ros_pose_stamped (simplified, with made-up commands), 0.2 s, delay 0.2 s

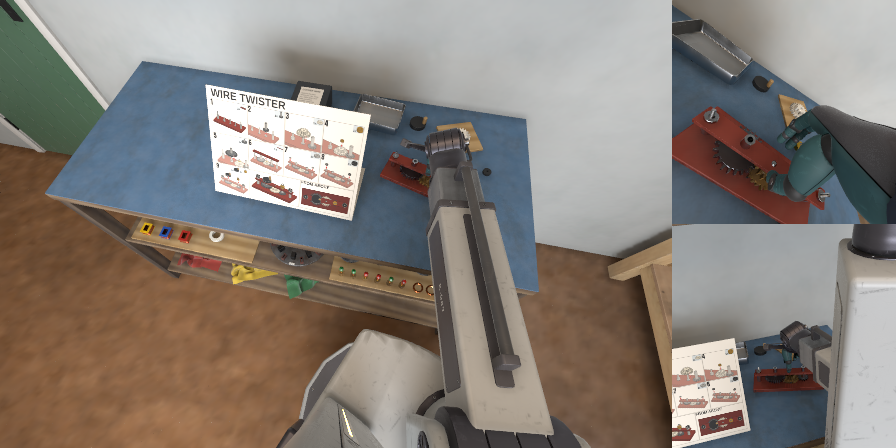R 627 300 926, 0 -1 -100, 100 10 0, 42, tips 15 19 122, 24 76 123, 6 76 123, -8 31 78, -18 32 70. Base. Head 34 63. Camera 6 208 1663, 37 26 -89, 57 -82 0
pose: {position: {x: 0.6266, y: 0.2999, z: 0.9258}, orientation: {x: 0.671, y: 0.741, z: -0.001, w: 0.004}}
gripper: {position: 0.0415}
thumb: {thumb_x: 0.0148, thumb_y: 0.0193, thumb_z: 0.1217}
index: {index_x: 0.0239, index_y: 0.0759, index_z: 0.1232}
middle: {middle_x: 0.0063, middle_y: 0.0756, middle_z: 0.1229}
ring: {ring_x: -0.0082, ring_y: 0.0312, ring_z: 0.0784}
little: {little_x: -0.0178, little_y: 0.0320, little_z: 0.0703}
base: {forward: 0.0000, left: 0.0000, turn_left: 0.000}
head: {pan: 0.602, tilt: 1.100}

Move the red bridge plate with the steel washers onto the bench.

pose: {position: {x: 0.6265, y: 0.3004, z: 0.9000}, orientation: {x: 0.671, y: 0.741, z: 0.000, w: 0.001}}
gripper: {position: 0.0338}
thumb: {thumb_x: 0.0148, thumb_y: 0.0233, thumb_z: 0.1217}
index: {index_x: 0.0239, index_y: 0.0689, index_z: 0.1232}
middle: {middle_x: 0.0063, middle_y: 0.0706, middle_z: 0.1229}
ring: {ring_x: -0.0085, ring_y: 0.0309, ring_z: 0.0774}
little: {little_x: -0.0176, little_y: 0.0321, little_z: 0.0708}
base: {forward: 0.0000, left: 0.0002, turn_left: 0.000}
